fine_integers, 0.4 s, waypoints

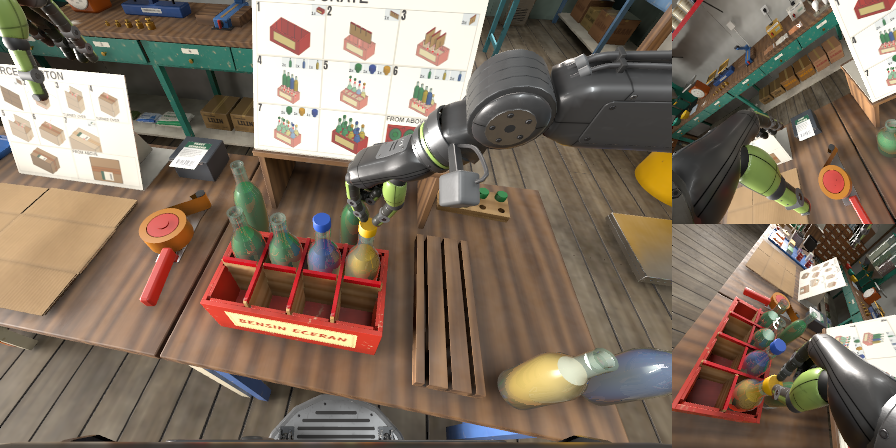R 372 -49 272, 0 0 -100, 39 92 1, 0, tips 15 35 124, 16 56 125, 6 43 74, -10 40 66, -22 39 60. L 522 388 416, 0 0 -100, -100 -1 0, 96, tips 15 12 123, 21 -106 124, 4 -106 125, -13 -107 122, -28 -104 102. Base. Head 0 52. Camera 99 1 601, 62 0 -79, 0 -100 0
37221,-4914,27241,6207,30755,81,0,1510,3542,12419,1605,5578,12543,642,4338,7435,-1019,4039,6583,-2157,3927,5951,52187,38803,41587,22241,-22098,4,9600,1505,1199,12308,2108,-10565,12424,400,-10618,12530,-1252,-10691,12154,-2813,-10437,10222,0,0,0,11,9006

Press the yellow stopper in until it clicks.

37156,-4906,26571,6206,30755,76,0,1514,4170,12423,1711,5030,12546,567,4402,7392,-1022,4038,6594,-2123,3930,5937,52184,38820,41585,22242,-22099,3,9600,1505,1199,12309,2108,-10564,12424,400,-10618,12530,-1252,-10691,12154,-2813,-10436,10222,5,3,0,-5,8993
